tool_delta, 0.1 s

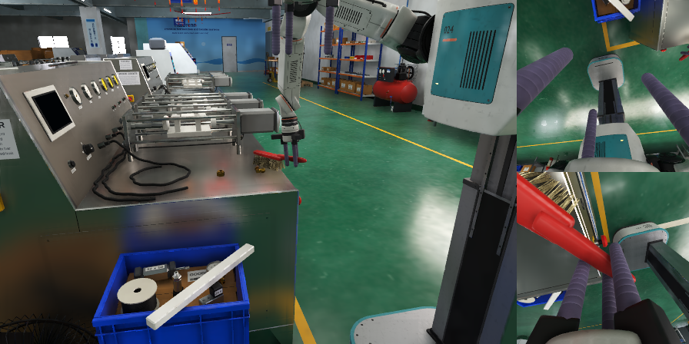R 140 432 1279, 11 99 -10, 68 0 73, 34. L 87 -2 781, 0 100 0, -20 0 98, 116. Camera 1252, 0 34 94, 100 1 0

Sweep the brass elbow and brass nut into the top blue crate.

R515461506500501500491 L501500500500500500500
